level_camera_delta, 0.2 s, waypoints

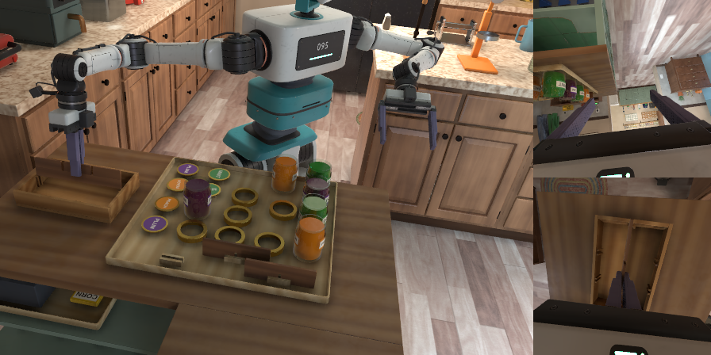R -431 658 993, -1 99 -17, 19 17 97, 4. L 443 587 1138, -8 47 -88, 100 0 -9, 128. Base. Camera 1636, 4 54 84, 100 -8 0

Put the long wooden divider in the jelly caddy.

R497501500500500500496 L500500500 B500500500
